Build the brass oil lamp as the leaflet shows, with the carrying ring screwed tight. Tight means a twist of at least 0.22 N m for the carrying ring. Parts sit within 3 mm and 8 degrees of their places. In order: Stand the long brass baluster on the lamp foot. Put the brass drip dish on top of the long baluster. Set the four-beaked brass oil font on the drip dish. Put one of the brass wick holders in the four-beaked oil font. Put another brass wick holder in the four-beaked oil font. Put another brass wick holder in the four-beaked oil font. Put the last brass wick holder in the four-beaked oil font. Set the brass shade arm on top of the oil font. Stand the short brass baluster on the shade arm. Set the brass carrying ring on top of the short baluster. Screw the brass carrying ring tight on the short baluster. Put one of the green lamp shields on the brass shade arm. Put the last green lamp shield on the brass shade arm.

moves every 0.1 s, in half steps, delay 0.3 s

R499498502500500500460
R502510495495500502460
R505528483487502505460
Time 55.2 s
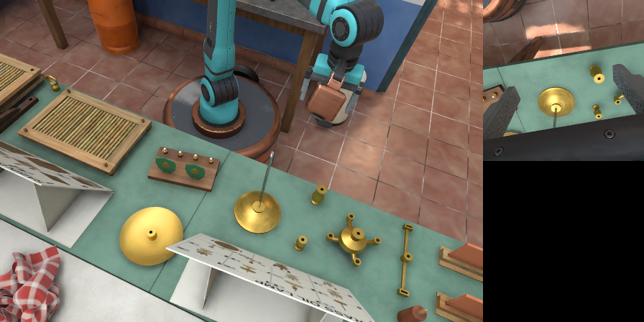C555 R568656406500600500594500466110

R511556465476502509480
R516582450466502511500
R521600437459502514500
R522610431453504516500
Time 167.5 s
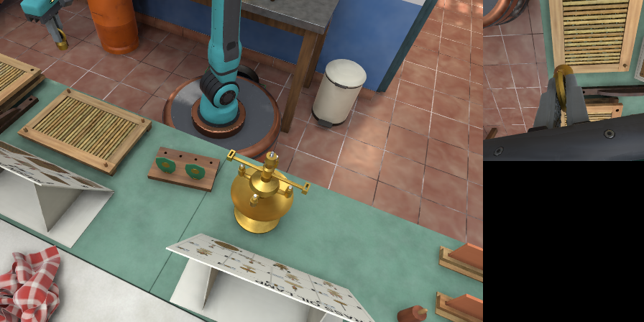C555 R388652452500600501478501402008

R631484418499492497500
R631486418499492497500
R631488416498492499500
R631488416498494499500
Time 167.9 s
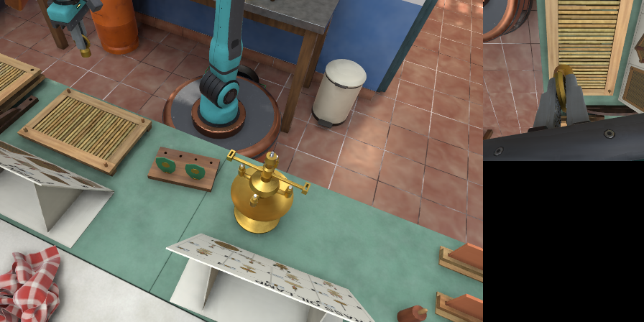C555 R406648440499600500482500402008

R631486418498494499500
R629486417499492497500
R629486417499492497500
R630488415499492497500
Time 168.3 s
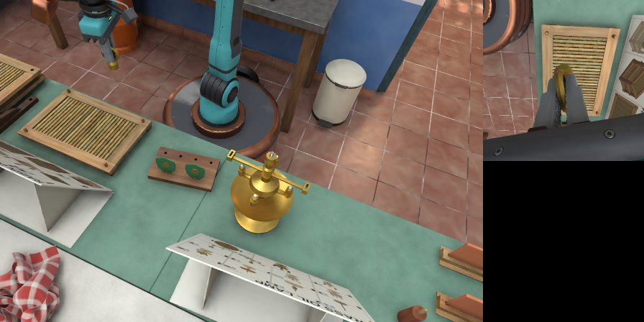C555 R431645424499600500487500401008

R631488416499492497500
R631488416499492497500
R631486418499492497500
R629488417499492497500
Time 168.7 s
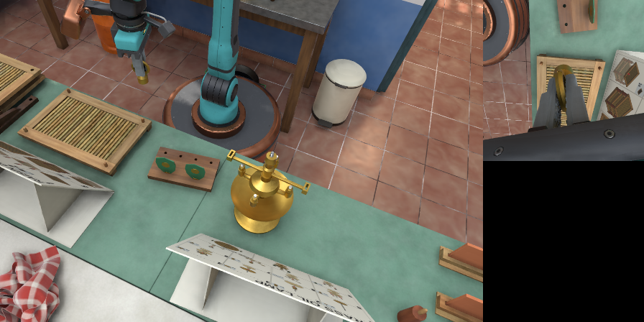C555 R453643410499600500491500400008

R630488415498492499500
R630488415498492499500
R631488416
R629488417501494498500
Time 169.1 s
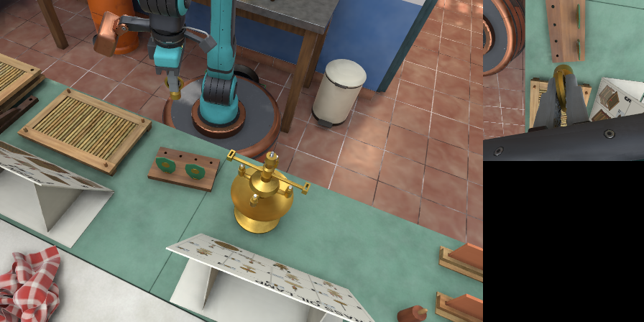C555 R475641396500600500496500400008

R629490417501492498500
R630492415499492497500
R629496417499492497500
R622500423499492497500
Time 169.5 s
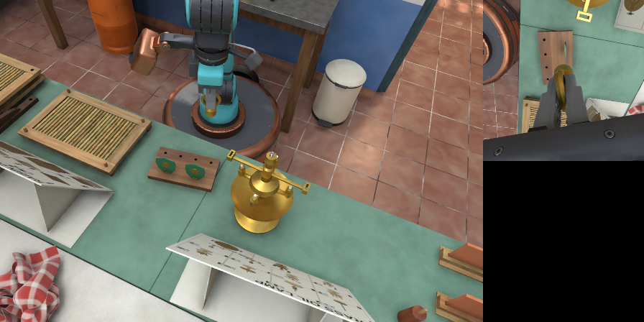C555 R497638381499600500500500400008

R607508432
R580516448499496497500
R552522466
R525516483
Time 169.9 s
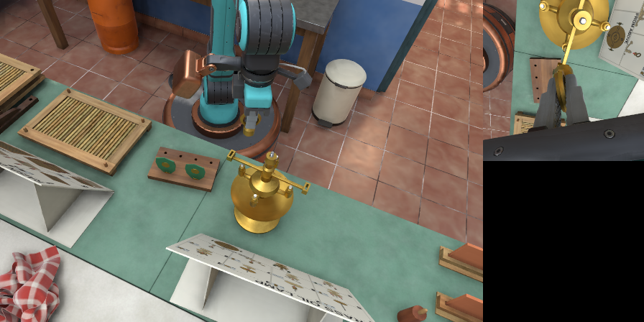C555 R519637367499600500505500400008

R509508495500498500500
hold
hold
hold
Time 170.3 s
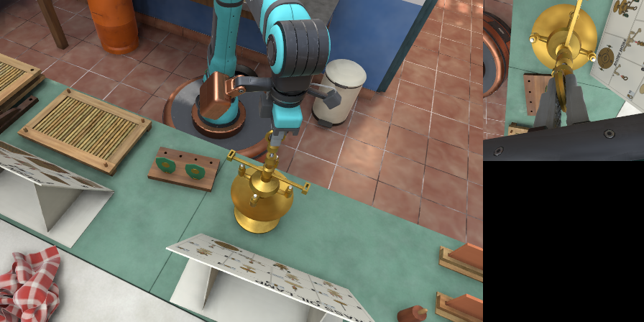C555 R530641360500600500507500400008

hold
R499496502
hold
R497496503
R496496505
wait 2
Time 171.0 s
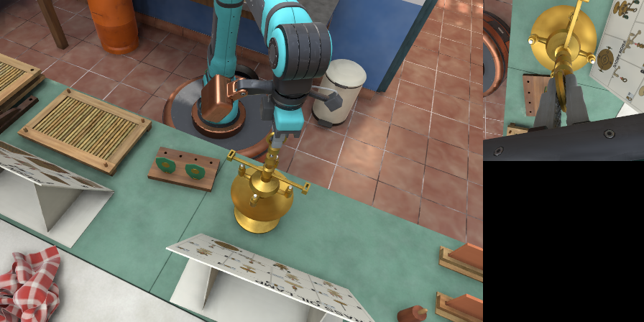C555 R531641360500600500508500400008

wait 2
R501500503
R501504503
R501508503
R498508504
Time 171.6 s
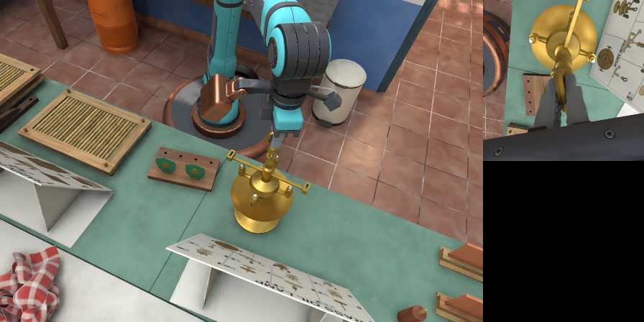C555 R530641360500600500508500400008

R498508504
R498508504
R498508504
R499508502
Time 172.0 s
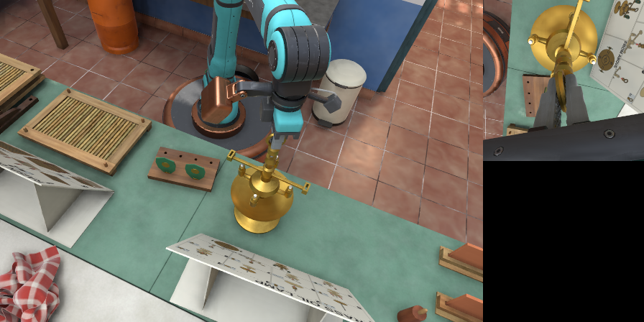C555 R530643360500600500508500400008

hold
hold
hold
R498498504500548500500
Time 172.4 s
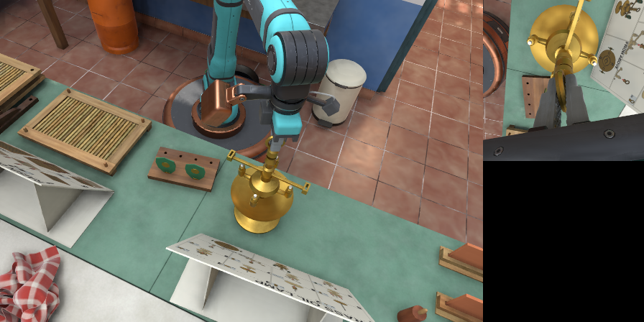C555 R530645360500600500508500400008

R498498504500594500500
R498498504500628500500
R498498504500636500500
R498498504500638500500
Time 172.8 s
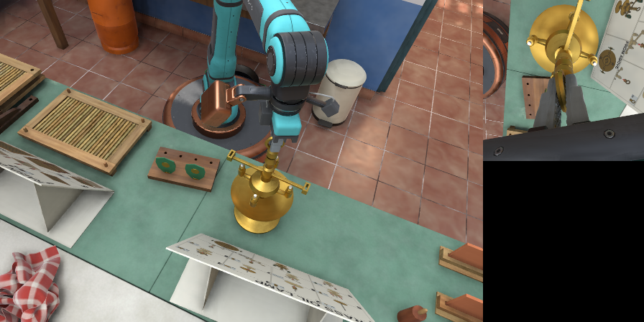C555 R530645360500600500507500400008

R498498504500630500500
R498498504500592500500
hold
hold
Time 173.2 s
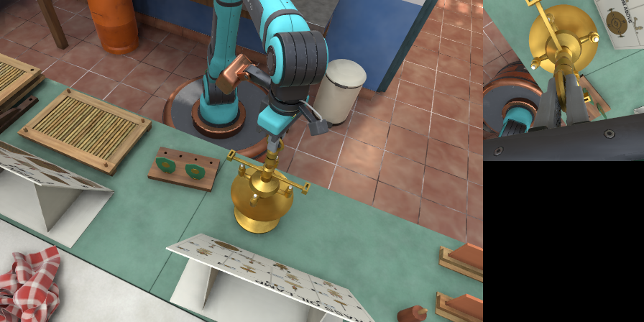C555 R530645360500600500438500421008

hold
R498498504500500500500
hold
R498498504500500500540
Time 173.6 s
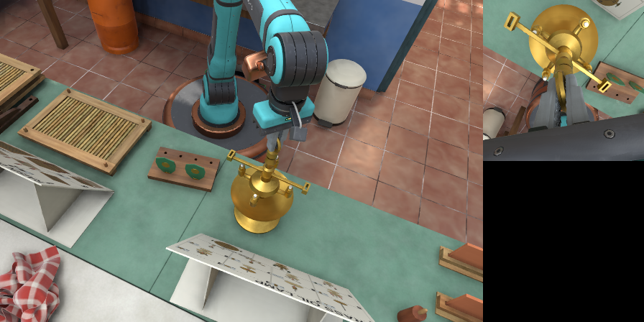C555 R530645360500600500408500461008

R498498504500498500540
R499498502500494500540
R499498502500486500524
R499498502500460500500
R498498504500420500500
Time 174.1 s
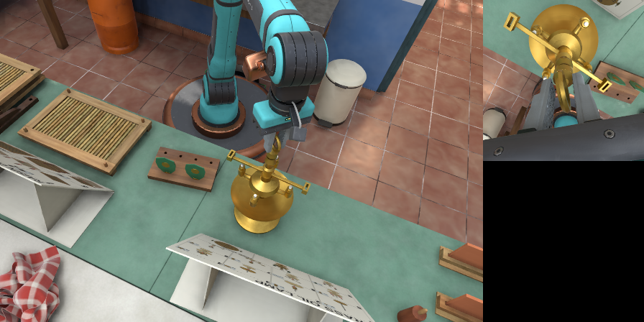C555 R530645360500600500408500462033

R498496504500388500500
R498496504500370500500
R499498502500364500500
R499498502498362499500
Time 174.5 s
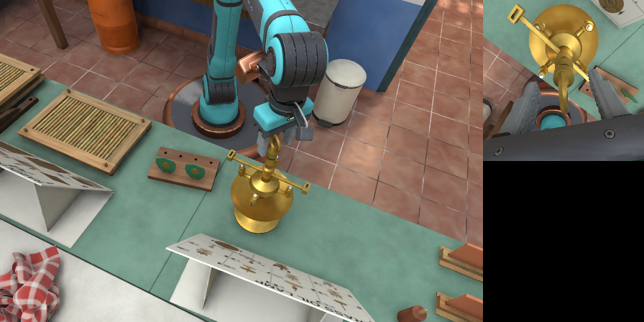C555 R530645360500600500418500443057

R499498502498362499500
R498496504498362499500
R498496504497362501500
R498496504497362501500
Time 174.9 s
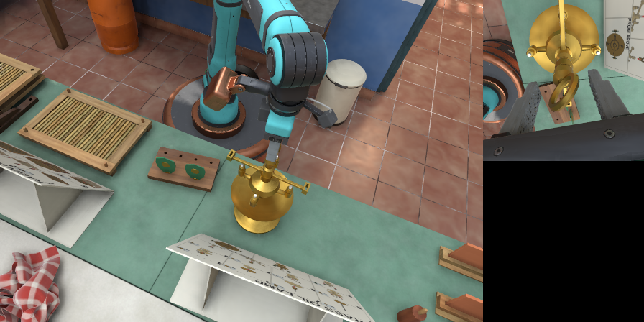C555 R530646360500600501484501401057

R498498504500364500500
R498498504500364500500
R499498502500364500500
R499496502498362499500
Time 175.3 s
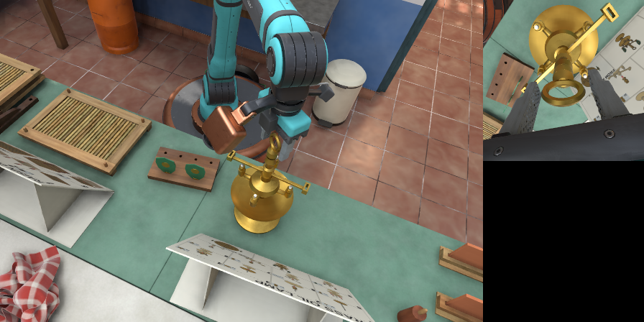C555 R530645360500600500562500421057

R498496504498362499500
R498496504499362497500
R498498504501362498500
R499498502500364500500
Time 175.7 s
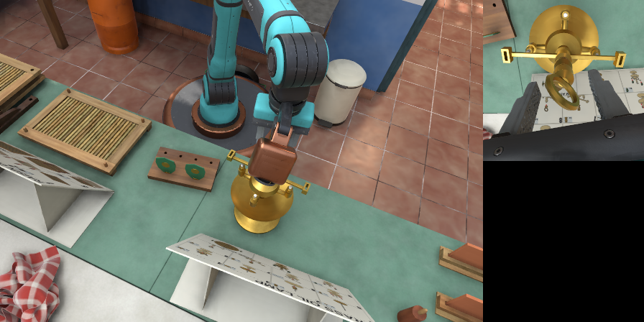C555 R530646360499600500600501492057

R499498502500364500500
R499496502500364500500
R498496504501362498500
R498496504501362498500
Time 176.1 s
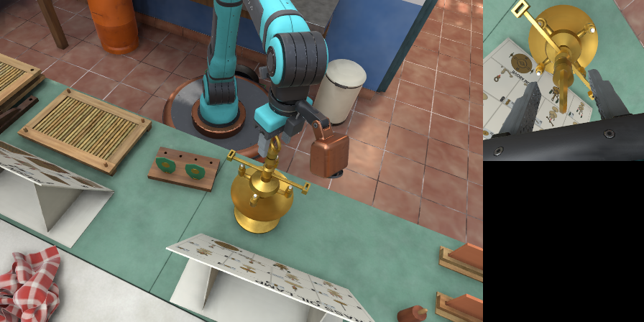C555 R530646360500600500573500568057

R498498504500362500500
R499498502500364500500
R499498502500364500500
R499496502502362501500
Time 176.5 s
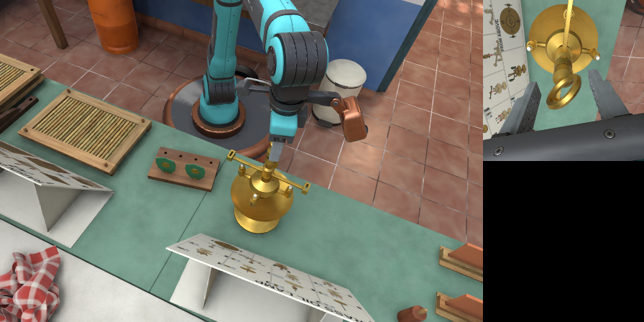C555 R530645360500600500500500600057

R498496504500362500500
R498496504500362500500
R498498504500388500500
R499498502502432501500
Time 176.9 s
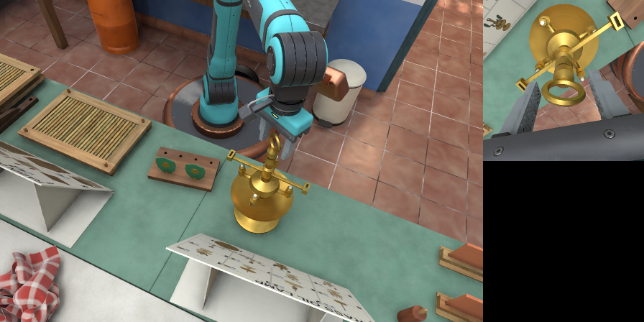C555 R530646360500600500426500568057

hold
R499498502499494502500
hold
R498496504
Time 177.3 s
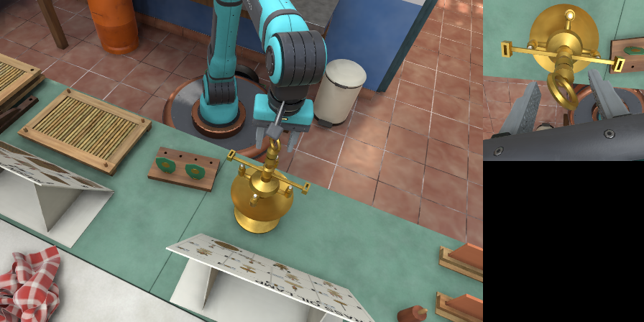C555 R530645360501600500400501505057

R498496504500500500460
R499496502500500500460
R499498502500502500460
R499498502500510500468
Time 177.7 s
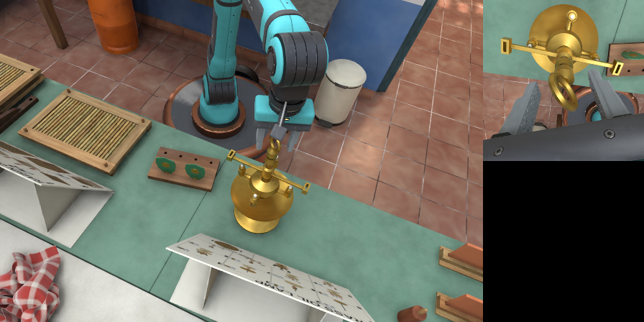C555 R530646360500600500400500502057

R498498504500522500500
R498498504500560500500
R498498504500598500500
R499498502500626500500
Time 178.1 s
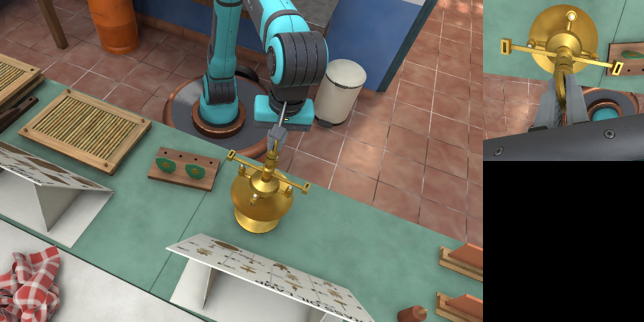C555 R530645360500600500400500504008

R499498502500634500500
R499498502500636500500
R499498502500636500500
R499498502500638500500
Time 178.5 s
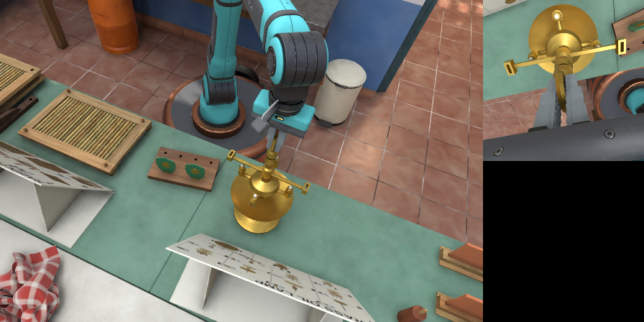C555 R530645360500600500413500550008

R499498502498638499500
R499498502498638499500
R499498502500638500500
R499498502500638500500
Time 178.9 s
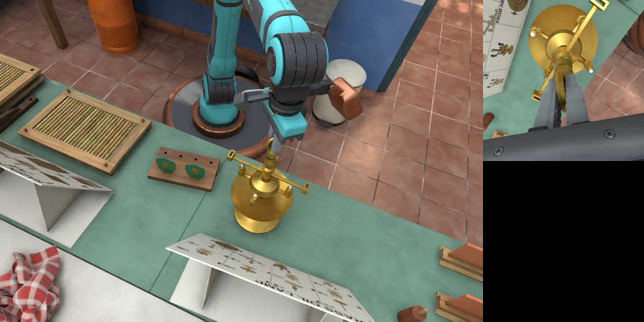C555 R530646360500600500477500597008

R499498502500638500500
R499498502500636500500
R499498502500636500500
R499498502500636500500
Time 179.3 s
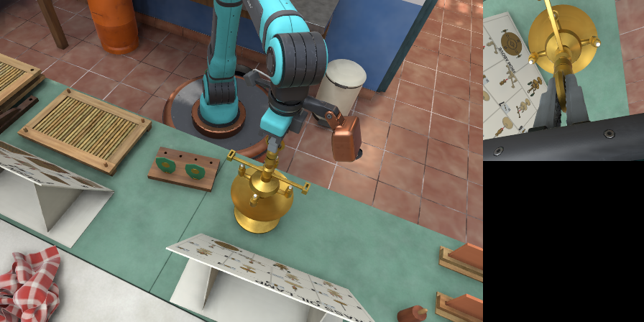C555 R530646360500600500557500582008

R499498502500638500500
R499498502500638500500
R499498502500638500500
R499498502500638500500
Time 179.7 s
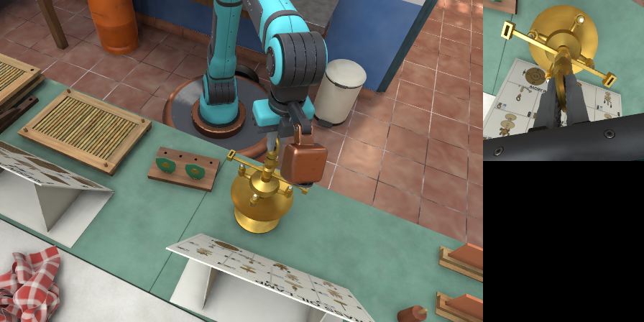C555 R530646360500600500599500514008

R499498502500638500500
R499498502500638500500
R499498502500632500500
R499498502500606500500
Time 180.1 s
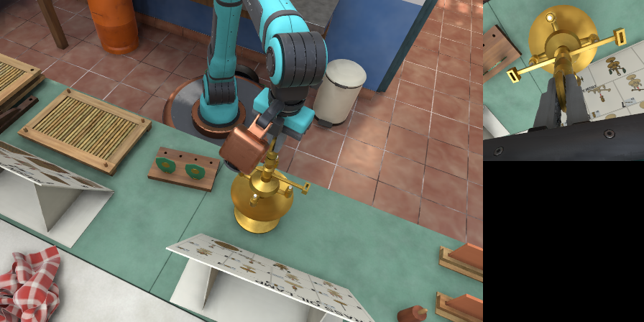C555 R530646360500600500584500445008

R499498502500576500500
R499498502500554500500
R499498502500546500500
R499498502500546500500
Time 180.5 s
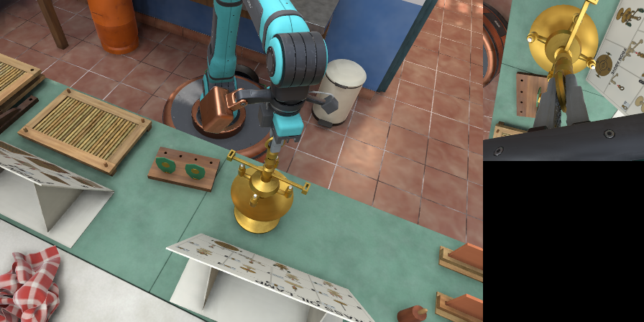C555 R530646360500600500511500401008

R499498502500546500500
R498498504500544500500
R498498504500544500500
R498498504500544500500
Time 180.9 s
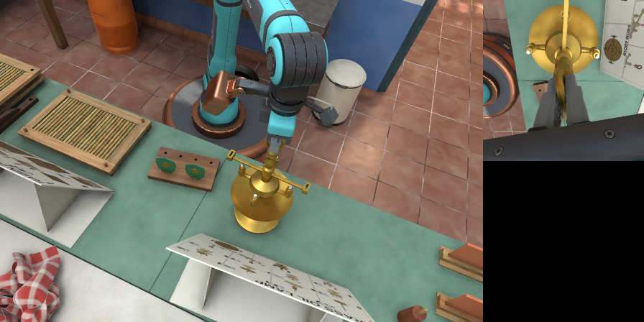C555 R530646360500600500479500402008

R499498502500544500500
R499498502500544500500
R499498502500544500500
R499498502500544500500
